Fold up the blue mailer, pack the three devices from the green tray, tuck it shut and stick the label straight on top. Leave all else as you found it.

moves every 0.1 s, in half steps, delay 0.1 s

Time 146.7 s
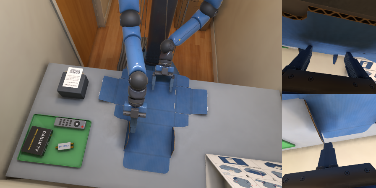C566 R497704297492576436599500488010e494659413 L537722354490554416599500488083e602674455

R487512507520500497500
hold
hold
R499502496501500501500
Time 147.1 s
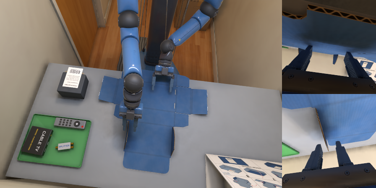C566 R495705298494582442599499488036e493657411 L537722354490554416599500488083e601674455

hold
hold
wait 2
R500504494
R501506493
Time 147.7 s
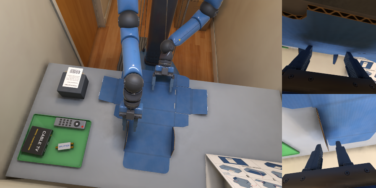C566 R495705298493582443599500488036e493657411 L537722354489554416599500488083e601674455

hold
hold
hold
R488528478500502500494
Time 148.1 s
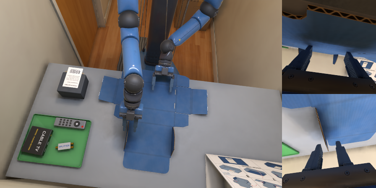C566 R495705298493582443599500488036e493657410 L537722354490554416599500488083e601674455

R480552458500504500500
R482558455501504499500
R491554461
R497534475
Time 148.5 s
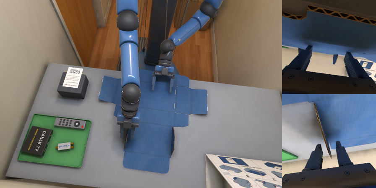C566 R492717289492582443599500486030e493648399 L537722354490554416599500488083e602674455

hold
hold
R500502497500500500470
hold
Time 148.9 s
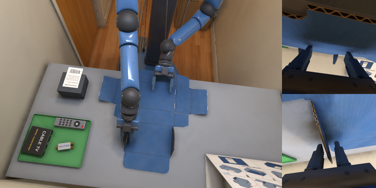C566 R492717289492582443599500486010e493646398 L537722354489554416599500488083e601674455

hold
hold
hold
hold
R506478508496500499500
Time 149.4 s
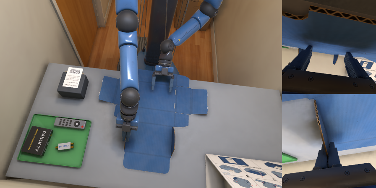C566 R491717289491582443599501486007e492646398 L537722354489554416599500488083e601674455

R505452521493500499500
R506444534493500499500
R508434547492500500500
R511430558492500500500
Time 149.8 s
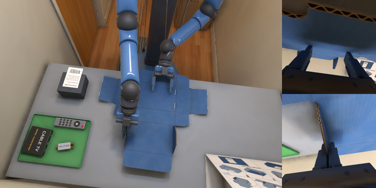C566 R491707294491578438599500486008e492658413 L537722354489554416599500488083e601674455

R514434566492500500500
R514442575490500502500
R515452582489500500500
R517464586490500499500
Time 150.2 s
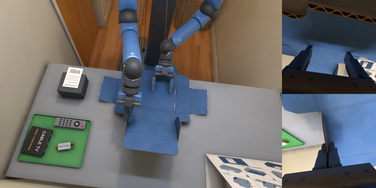C566 R494691313489570430599501486007e492668431 L537722354489554416599500488083e601674455

R517476592490500499500
R517488594490500502500
R517500594490500502500
R517512594490498499500
